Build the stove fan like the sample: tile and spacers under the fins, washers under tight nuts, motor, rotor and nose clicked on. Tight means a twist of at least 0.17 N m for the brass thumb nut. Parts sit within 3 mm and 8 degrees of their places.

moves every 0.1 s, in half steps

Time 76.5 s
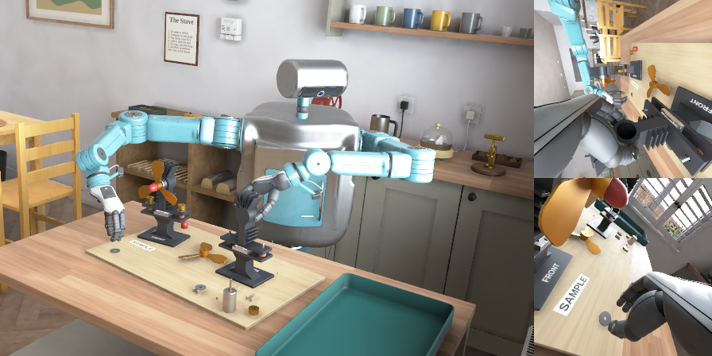C517 R403661623500600501562500422027t515526624i521568625m504567625e398603708 L497631599455567441580501441038t515480624i521428625m505427625e607596623

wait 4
Lt502472492i500518495m500511497
hold
hold
Rt500494501i500507502m500495497
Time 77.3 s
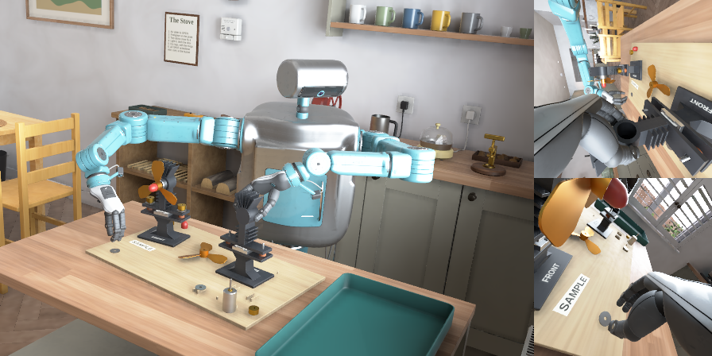C517 R403661623500600501563500422027t515526624i521569625m504567625e398603708 L497631599455567441580501441038t515480624i521428625m504427625e607596623

Rt500482502i498520502m501482483
Rt500470500i495530499m501476464
Rt501469498i495528497m501483460
Rt500479497i498517497m501495470
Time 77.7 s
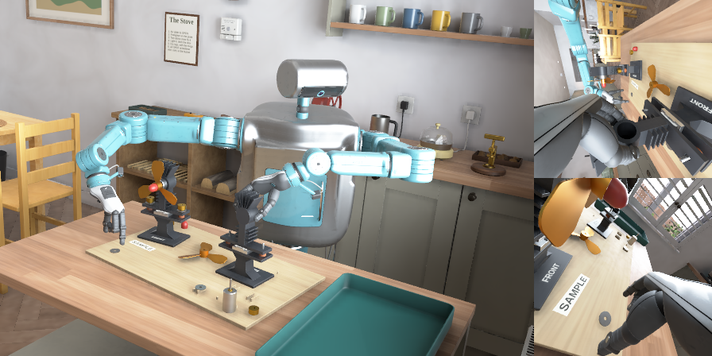C517 R403661623500600501562500422063t515494625i516602625m505542584e398603708 L497631599455567441580501441038t515480624i521428625m504427625e607596623

Ri498507498m501499488
Ri499502499m501500495
Rm500501497
hold
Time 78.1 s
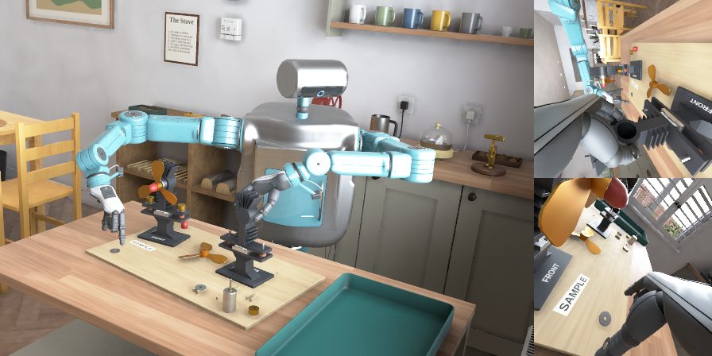C517 R403661623500600501562500422070t515488623i515603625m506544574e398603708 L497631599455567441580501441038t515480624i521428625m504427625e607596623

hold
Ri500503499
Lt502473493i499517495
Lt501487498i500508499m500505499
Lt499500500i500499500m500500501
Lt500501500m500499500
L500502500t500501500i500499500m500498500
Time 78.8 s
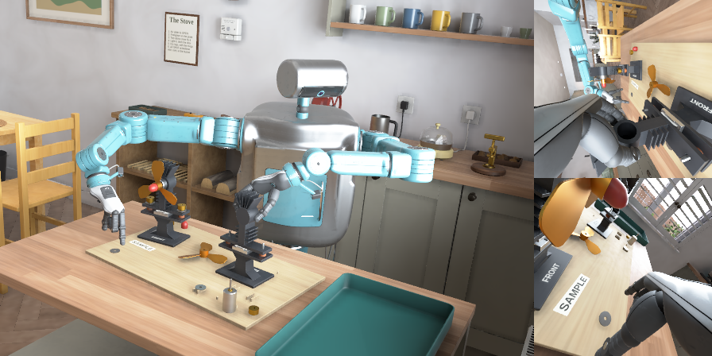C517 R403661623500600501562500422071t515488623i515605624m506544574e398603708 L497631599455567441580501440042t515483624i521427626m504425626e607595623

Lt500501500i500498500
Lt500502500i500497500m500497500
Lt500508500i500491500m500492500
Lt500506500i500493500m500493500
Lm500496500
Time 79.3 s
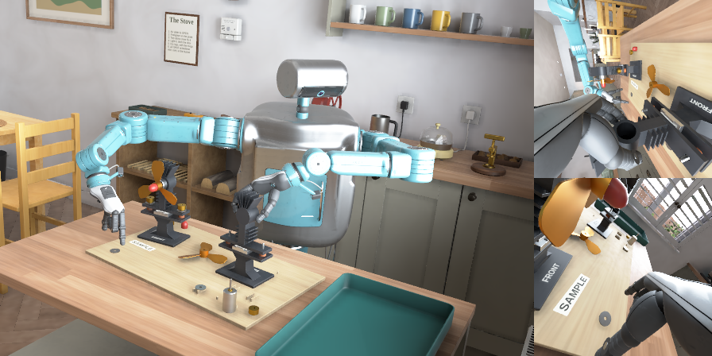C517 R403661623500600501563500422071t515488623i515605624m506544574e398603708 L497631599455567441580501441055t515489625i522419626m504418626e607596623

Rt500502501i500499501
Rt500511501i500493501 L505494507
R500504500t500515501i500489501 L512484515t500499500
Rt501512501i500486497 L520470522
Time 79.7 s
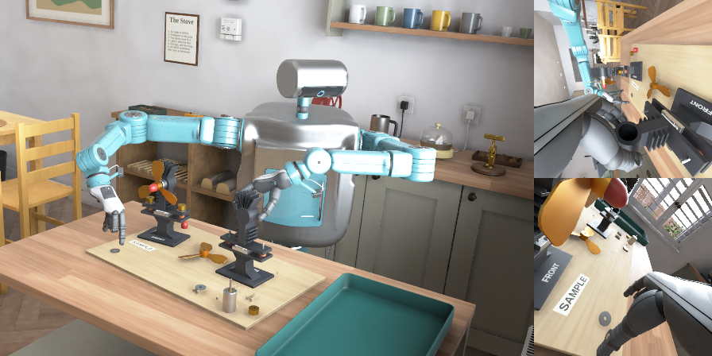C517 R403662623500600501562500422059t515496624i515597625m506544574e398603708 L498629601455567441580501440057t515489624i522418626m504417626e608595623

R500506500t501508500i500487491 L525462531
R500506500498498501500t500502498i500488484 L522470545
R500508500t500500497i501489486 L514486559
R501508502500500500500t500504494i501491492 L508500565
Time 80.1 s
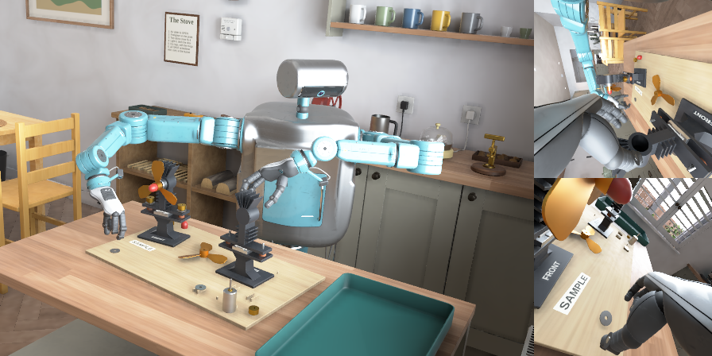C517 R404663623500600500563500422042t516504624i516578610m506544574e398603708 L502624610455567441580501441056t515488624i522418626m504417626e613590625

R500508500t500510486i500497497 L506502564
R500506500t500511484i500497500 L504502554
R500506500t500510488 L503500542e503494501
Rt500503500i501496499 L504502526e503496501
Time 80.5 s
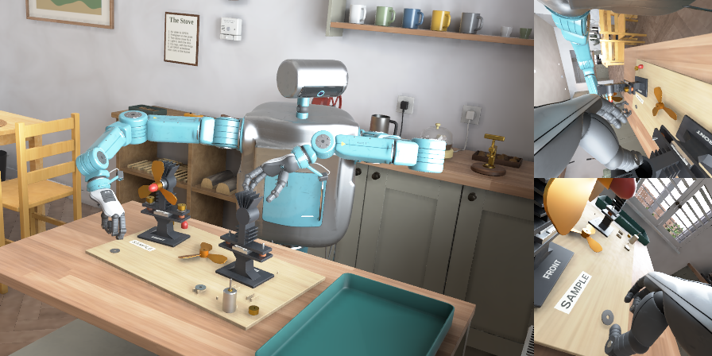C517 R404664623500600500563500422027t516517608i516573608m506544574e398604708 L503624621455567441581501441056t515488624i522418626m504417626e614589625

R500504500t500512500i502486495m500500498 Le503496501
R500504500t500501499i500499500m501500500 L501500502
R500506500t501508495i501494498m500500499
Rt500493498i499508502m500500501
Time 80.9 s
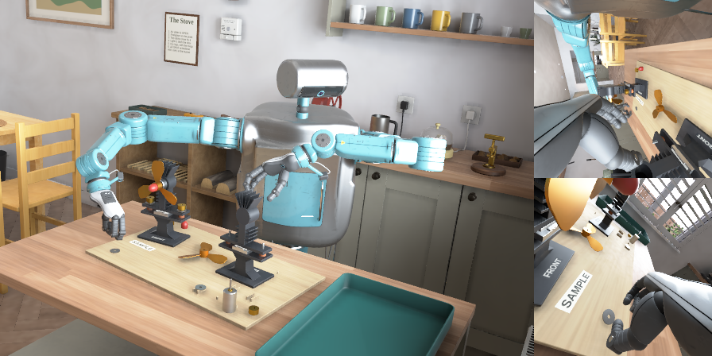C517 R404665623500600500563500422017t516523607i518566606m507544573e398604708 L504624623455567441580501441056t515488624i522418626m504417626e614589626

R500504500t500498499
Rm500500501
R500504500
hold
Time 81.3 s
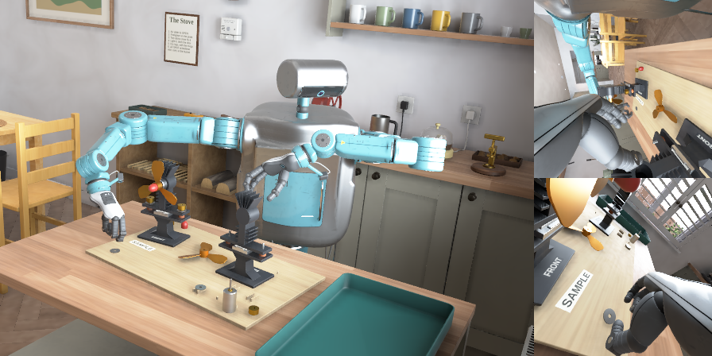C517 R403666623500600500563500422022t516521606i517573607m506544574e398604708 L504624623455567441580501441056t515488624i522418626m504417626e614589626

hold
hold
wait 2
R501516497
R501534497498500501500
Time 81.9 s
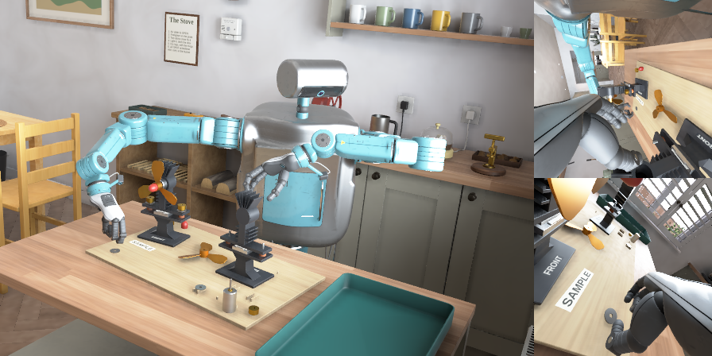C517 R404668622500600500563500422022t516521606i517573607m506544574e398604707 L504624623455567441580501441056t515488624i522418626m504417626e614589626

R501540497
R499534498
R500526500
R500522500
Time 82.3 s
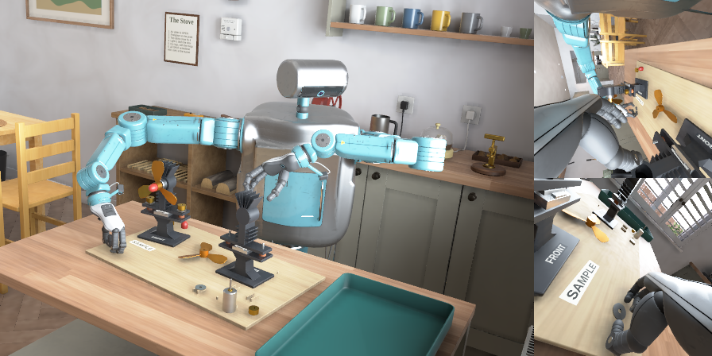C517 R404675622500600499563499422022t516521606i517573607m506544574e398604706 L504624623455567441580501441056t515488624i522418626m504417626e614589626

hold
R500504500
Rt501503500i500498501
Rt501505500i500496501
hold
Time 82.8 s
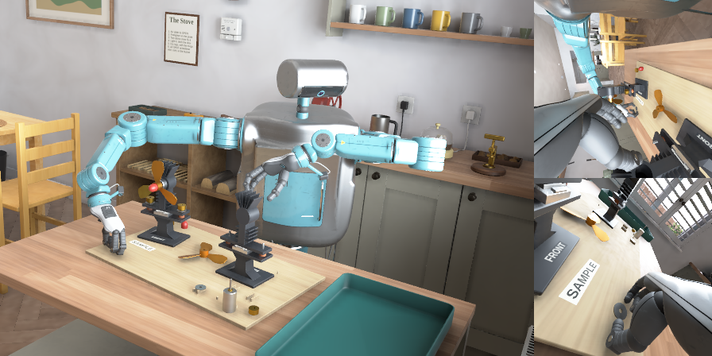C517 R404675622500600499563499422019t517523606i517571607m506544574e398604705 L504624623455567441580501441056t515488624i522418626m504417626e614589626

Ri500495500
Rt500502500i500495500
hold
Rt500502500i500496500
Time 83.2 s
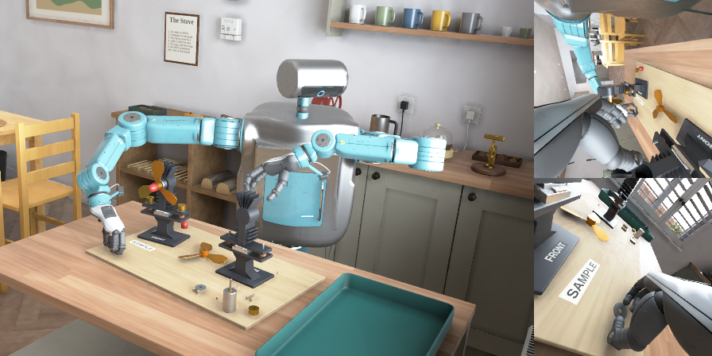C517 R404676622500600499563499422013t517527606i517565607m506544574e398604705 L504624623455567441580501441056t515488624i522418626m504417626e614589626

Rt500503500i500496500
Rt500499500i500500501
Rt500501499i500498499m500500499
Rt500502499i500497499m500500497
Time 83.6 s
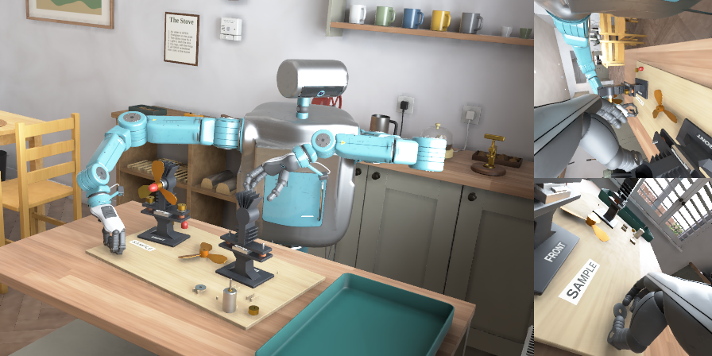C517 R404676622500600499563499422012t517527606i518565607m506544573e398604705 L504624623455567441580501441056t515488624i522418626m504417626e614589626

R499498503
R499492503t501503499m500500497
R500486500i501496499m500500497
R500482500t500502499m500500497
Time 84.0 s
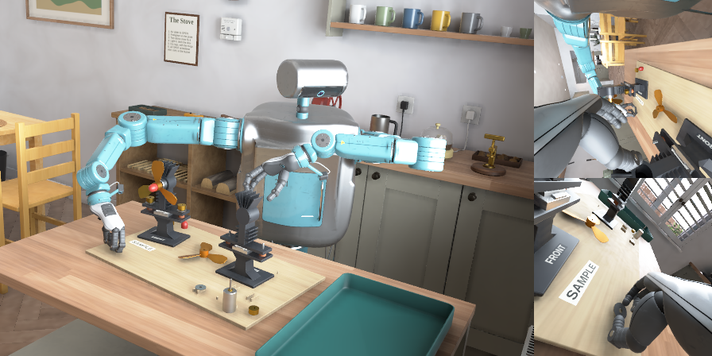C517 R404674622500600499563499422011t518528606i518565608m506544569e398604706 L504624623455567441580501441056t515488624i522418626m504417626e614589626

R500480500t500501500i501497499m500500497
R500478500
R500480500t500501499
R500482500
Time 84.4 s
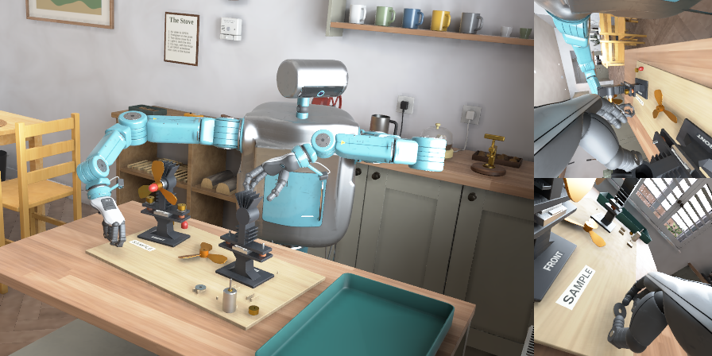C517 R404669622500600499563499422012t517528607i518565608m506544567e398604707 L504624623455567441580501441056t515488624i522418626m504417626e614589626

R500488500
R500492500
hold
R500498500
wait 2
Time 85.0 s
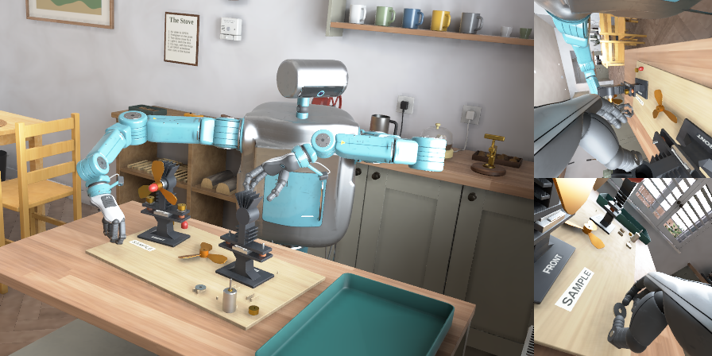C517 R404668622500600499563499422011t517528607i518565608m506544567e398604708 L504624623455567441580501441056t515488624i522418626m504417626e614589626

R499482486502496499500m500500501
R497462471502494499500
R503446454500490500500
R514440443498490501500
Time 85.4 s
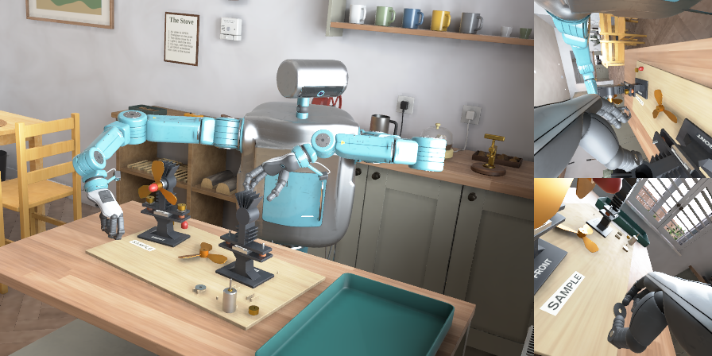C517 R404661617500600500566500425011t517528607i518565608m506544568e398602702 L504624623455567441580501441056t515488624i522418626m504417626e614589626

R526440436497494503500
R535444435496502506500e509472451
R531450443499508503500e511470457
R522456453501510497500
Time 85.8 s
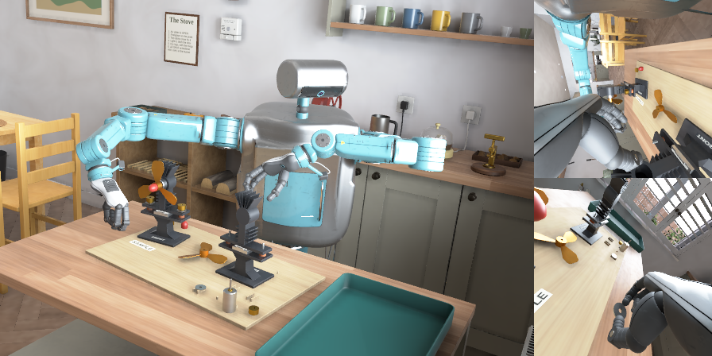C517 R410649604498600498566500425011t517528607i518565608m506544568e401597691 L504624623455567441580501441056t515488624i522418626m504417626e614589626

R514466464503508497500
R508476476501506497500
R504486488
hold
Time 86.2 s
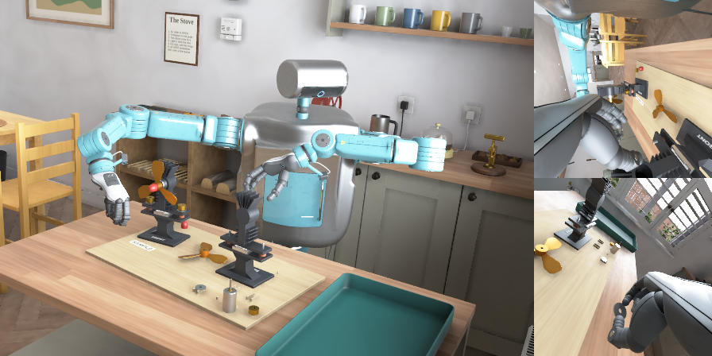C517 R412644599500600499563500422011t517528607i518565608m506544568e402594686 L504624623455567441580501441056t515488624i522418626m504417626e614589626

hold
hold
B500501498
B499504490
B498508480
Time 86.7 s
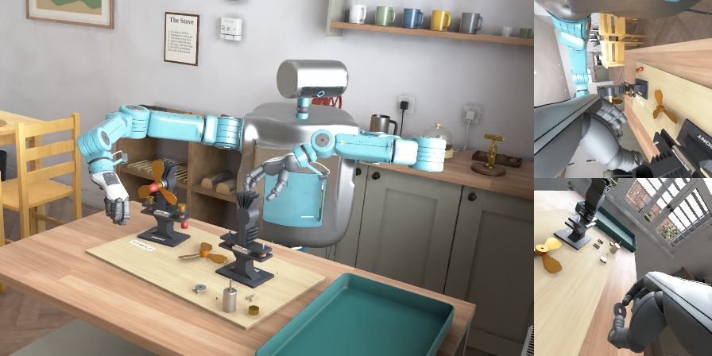C517 R411644600500600499562499421011t517528607i518565608m506544568e403594688 L503624623455567441580501440056t515488624i522418626m504417626e614589625

B498512469
B497517459
B497521450
B497524442
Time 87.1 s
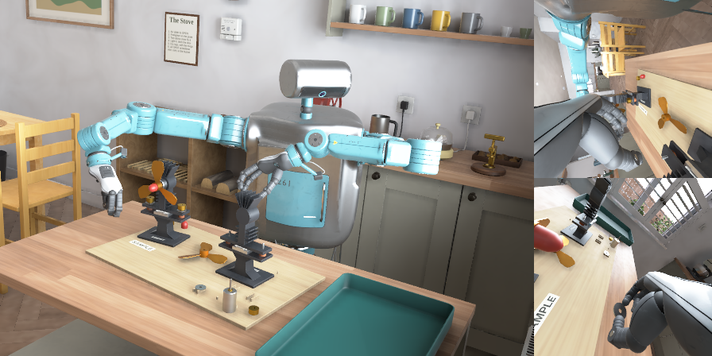C517 R404644616500600499552499415011t517528607i518565608m506544568e406594704 L498624628448567447572501431056t515488624i522418626m504417626e608589616

L500500500 B497526435
B496529430
B496531426
B496532423
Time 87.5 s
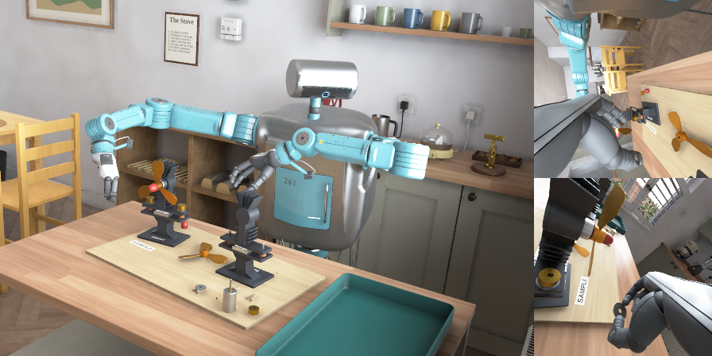C517 R396644647500600499533499406011t517528607i518565608m506544568e416594732 L490624638438567459556501417056t515488624i522418626m504417626e595589604

B496532422
B496532422
B496531423
B497530427
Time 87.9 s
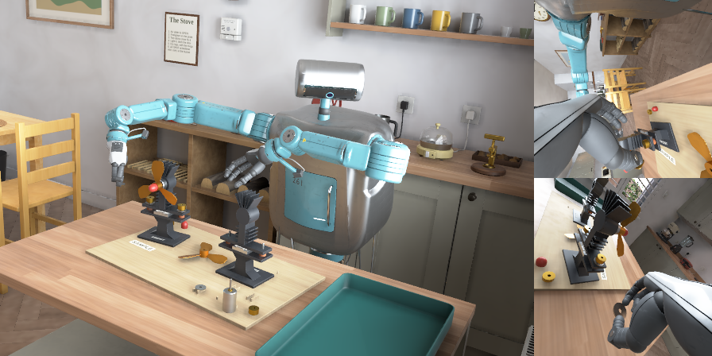C517 R394644682499600499509499400011t517528607i518565608m506544568e435594760 L484624652430567475534501406056t515488624i522418626m504417626e578589593

R499500498502500499500 B497528432
R499500498 B497525438
B497522445
B497519453
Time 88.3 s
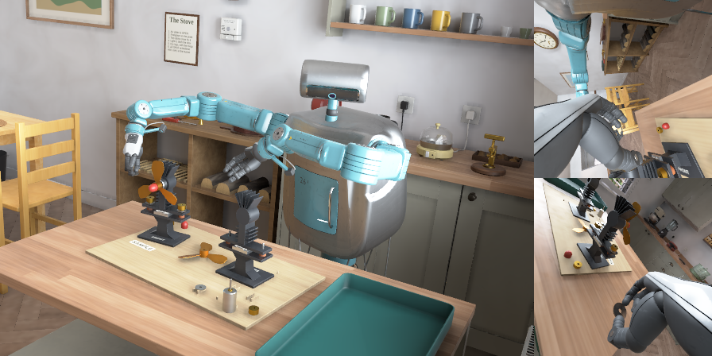C517 R399644710500600500490500400011t517528607i518565608m506544568e454594779 L482624663427567489515501401056t515488624i522418626m504417626e562589587

B497516462
B498511473
B499507483
R498502501
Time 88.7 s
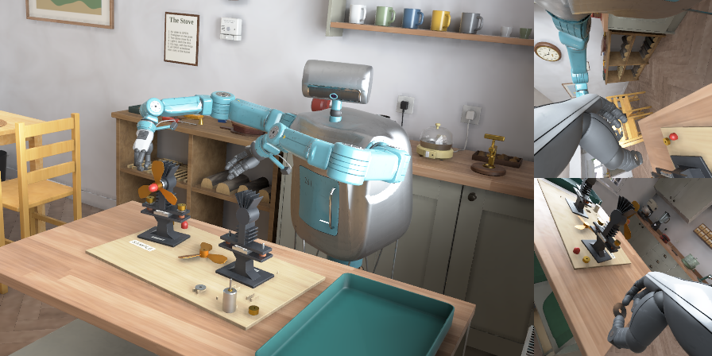C517 R404644722500600500481500402011t517528607i518565608m506544568e464594786 L481624668426567496506501400056t515488624i522418626m504417626e555589585

hold
hold
hold
hold
Lt500501500i499498500m500501499
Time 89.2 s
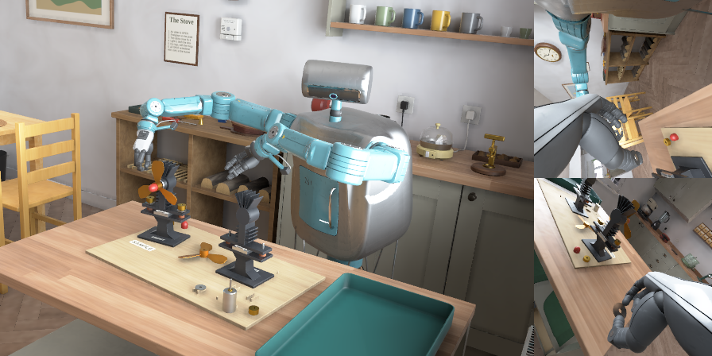C517 R404644723500600500481500402011t517528607i518565608m506544568e464594786 L481624668426567496506501400056t515488624i521418626m504417626e555589585

Lt500506501i498493501m500512496
Lt500514500i496485500m501530480
Lt500519499i495481498m501534462
Lt500517498i496485497m501524460
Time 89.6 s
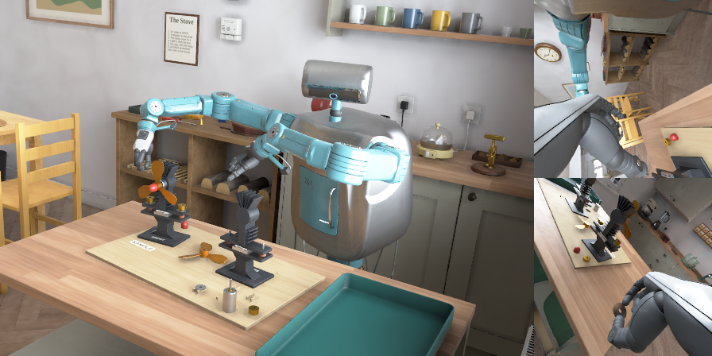C517 R404644723500600500481500402011t517528607i518565608m506544568e464594786 L481624668426567496506501400065t515505625i517399625m505452595e555589585

hold
hold
Lm501500494
hold
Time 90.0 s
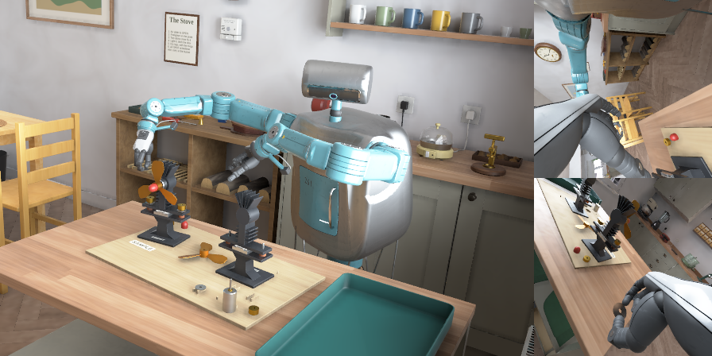C517 R404644723500600500481500402011t517528607i518565608m506544568e464594786 L481624668426567496506501400071t515512623i515395624m506457576e555589585

hold
Lm500500499
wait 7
L499500496i500502501
L489494483503494497500t500495501i500513502
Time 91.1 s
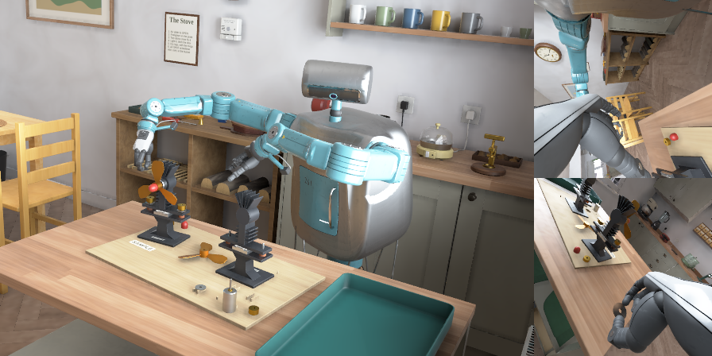C517 R404644723500600500481500402011t517528607i518565608m506544568e464594786 L481624668426567496507501400071t515512623i515396624m506457575e555589585

L478490466505486491500t500489501i500518497
L468484446509480484500t500488501i500514495
L463482433509476479500t500489499i500510488
L459482424510474477500t500490493i501511486
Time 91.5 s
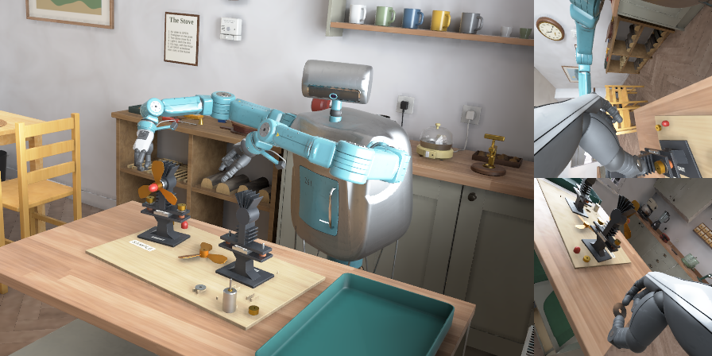C517 R404644723500600500481500402011t517528607i518565608m506544568e464594786 L475621656436576490522505403045t515497624i516418616m506457575e557587584

L462486418509474475500t500488485i501511489
L466490414511474474500t500489484i500503494
L469496411511476474500t501490489i500502499
L473502405511476474500t500498501i501504499m500500499e505504496
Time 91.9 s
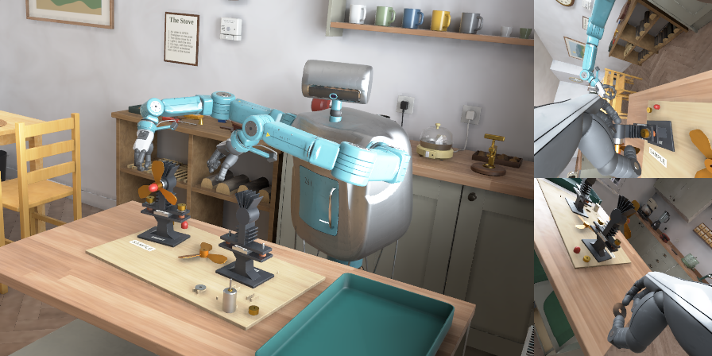C517 R404644723500600500481500402011t517528607i518565608m506544568e464594786 L468620637454588487540508409027t516483608i516425607m506457575e558588583

L478508401512476471500t500489502i502515496m500500497e502500499
L483512397513474473500t500498498i500501500m499500500e501508497
L487516396514476475500t500501496m500500501e501512497
L490524392514476475500
